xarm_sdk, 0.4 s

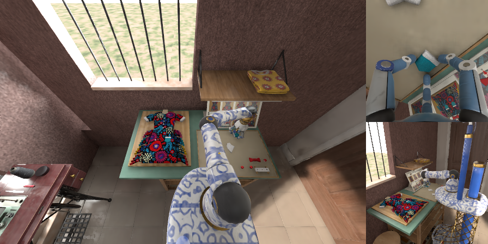R 539 -266 22, 0 0 -100, 98 20 0, 53, tips 0 -35 147, 30 18 146, -31 17 146. Base. Head 0 52. Camera 14 152 828, 62 0 -78, 0 -100 0
arm.set_servo_cartesian([538.6, -266.5, 22.5, -179.8, 0.0, 101.6])
arm.set_gripper_position(320)
arm.move_thumb(0.0, -34.5, 146.6)
arm.move_index(29.7, 17.6, 146.2)
arm.move_middle(-30.6, 17.2, 146.3)
base.move(0.0, 0.0, 0.0)
head.move(0.1, 51.6)

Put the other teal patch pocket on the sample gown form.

arm.set_servo_cartesian([538.4, -266.2, 18.6, -179.4, -0.3, 101.6])
arm.set_gripper_position(217)
arm.move_thumb(0.0, -29.5, 146.6)
arm.move_index(26.9, 15.5, 146.1)
arm.move_middle(-26.5, 15.1, 146.1)
base.move(0.1, 0.0, 0.0)
head.move(0.2, 51.6)
